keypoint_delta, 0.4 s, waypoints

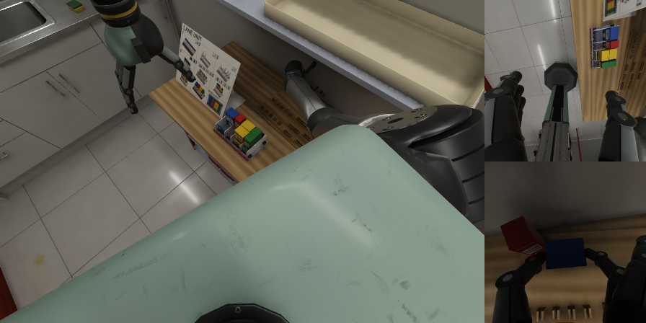R 332 717 744, 50 77 39, 65 -3 -76, 57, tips 0 -38 145, 23 102 129, 0 37 146, -23 102 129. L -190 316 326, 0 100 0, 86 0 52, 126, tips 0 76 145, 23 -74 147, 0 -74 147, -23 -74 147. Base. Head -31 66. Camera 819, 0 91 40, 100 0 0

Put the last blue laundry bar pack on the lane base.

R501501499512499487488501517t500519496i500494505m500472493r500494505 L500500499499500501499501501 B500500500
